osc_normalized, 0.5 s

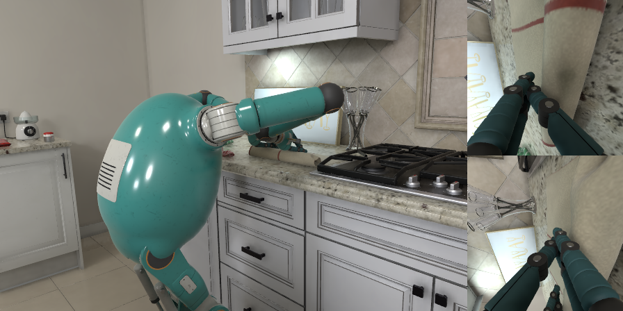R 547 -90 984, 93 8 -35, -35 -2 -94, 0, tips 0 18 145, 12 21 158, -12 16 157. L 522 73 947, 74 4 -67, -67 -3 -74, 0, tips 0 -25 141, 12 -26 157, -12 -26 158. Base. Camera -585 -1148 1242, 58 79 -19, 80 -60 -3

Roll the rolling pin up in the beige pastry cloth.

[-0.086, -0.003, 0.009, 0.000, 0.000, 0.000, 1.00, 0.000, 0.000, 0.000, 0.000, 0.000, 0.000, 0.000, 0.136, 0.048, -0.091, -0.007, 0.010, 0.000, 0.000, 0.000, 1.00, 0.000, -0.001, 0.001, 0.000, 0.000, 0.000, 0.000, -0.008, 0.001, 0.000, 0.000, 0.000]
